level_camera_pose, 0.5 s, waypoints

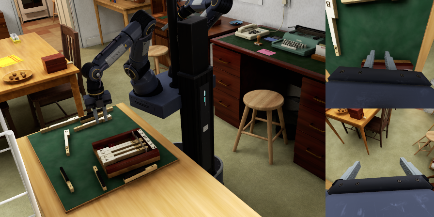R -16 597 2203, -68 59 44, 49 -9 87, 110. L -334 739 1293, 0 100 -1, 93 0 38, 27. Base. Camera 844, -4 48 88, 100 9 0
R496649801432559544549491587110 L416685573500600499593500538027 B500500500

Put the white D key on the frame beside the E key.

L406685585500600499597500477027
